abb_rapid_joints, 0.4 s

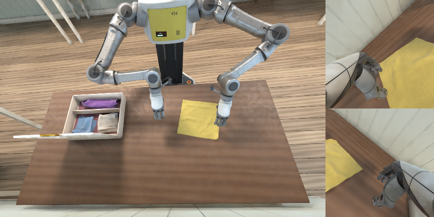R joints 58 42 -70 126 30 -92 88, 580 -67 116, 0 1 -100, 100 3 0, 53, tips 13 16 134, 25 85 135, 6 86 135, -11 85 132. L joints 54 71 -79 119 32 -50 71, 619 271 64, 1 0 -100, -98 20 -1, 53, tips 13 -16 134, 25 -85 135, 6 -85 135, -11 -86 131. Torso joints 714. Base. Camera 997 13 999, -44 -7 -89, 1 100 -9
T_ROB_R: MoveAbsJ [57.6,42.1,-70.3,125.6,30.3,-91.5,88.2], vmax, fine, tool0;
T_ROB_R: g_MoveTo 52.9;
T_ROB_R: Set_thumb [13.0,16.5,133.9];
T_ROB_R: Set_index [24.8,85.3,135.3];
T_ROB_R: Set_middle [6.3,85.9,134.9];
T_ROB_R: Set_ring [-11.4,85.4,131.7];
T_ROB_L: MoveAbsJ [53.9,70.7,-78.7,118.8,32.5,-50.0,71.2], vmax, fine, tool0;
T_ROB_L: g_MoveTo 53.2;
T_ROB_L: Set_thumb [12.9,-15.9,134.1];
T_ROB_L: Set_index [24.7,-85.2,135.5];
T_ROB_L: Set_middle [6.4,-85.3,135.2];
T_ROB_L: Set_ring [-11.4,-86.1,131.3];
Set_torso [714.4];
Set_base [0.0,0.0,0.0];

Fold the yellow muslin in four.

T_ROB_R: MoveAbsJ [59.7,28.9,-73.3,117.2,27.5,-100.7,98.4], vmax, fine, tool0;
T_ROB_R: g_MoveTo 52.7;
T_ROB_R: Set_thumb [12.8,16.9,133.9];
T_ROB_R: Set_index [24.8,84.7,135.3];
T_ROB_R: Set_middle [6.3,85.4,134.9];
T_ROB_R: Set_ring [-11.3,85.3,131.8];
T_ROB_L: MoveAbsJ [53.4,70.2,-78.7,118.2,32.0,-49.7,71.3], vmax, fine, tool0;
T_ROB_L: g_MoveTo 53.3;
T_ROB_L: Set_thumb [12.5,-15.7,134.1];
T_ROB_L: Set_index [24.8,-85.0,135.5];
T_ROB_L: Set_middle [6.4,-85.4,135.2];
T_ROB_L: Set_ring [-11.4,-86.6,131.3];
Set_base [0.0,-0.1,0.0];
